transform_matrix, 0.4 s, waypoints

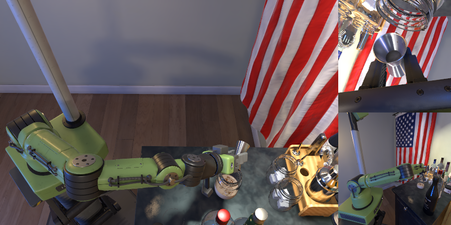R 508 428 176, 16 84 -51, -85 -15 -51, 32. Camera 663 -15 927, -45 43 -78, 69 72 -1
matrix: 0.507 -0.846 0.164 0.508 -0.518 -0.147 0.843 0.428 -0.689 -0.513 -0.512 0.176; gripper: 0.032

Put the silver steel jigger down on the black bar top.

matrix: 0.622 -0.773 0.126 0.500 -0.576 -0.343 0.742 0.433 -0.530 -0.534 -0.658 0.169; gripper: 0.000
